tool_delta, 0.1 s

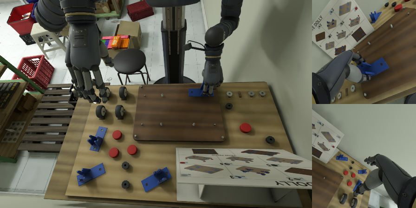R -164 311 264, 0 100 0, -5 0 -100, 96, tips 15 -12 123, 21 106 124, 4 106 125, -13 107 122, -28 104 102. L 160 607 422, -1 100 0, 5 0 100, 33, tips 14 -21 127, 22 -69 127, 3 -70 128, -9 -33 67, -20 -34 61. Camera 1548, -9 86 50, 99 11 0

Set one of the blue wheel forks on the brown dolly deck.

R500500500 L500501500499499500485t503453484i499523493m501521492r500500500l501500500
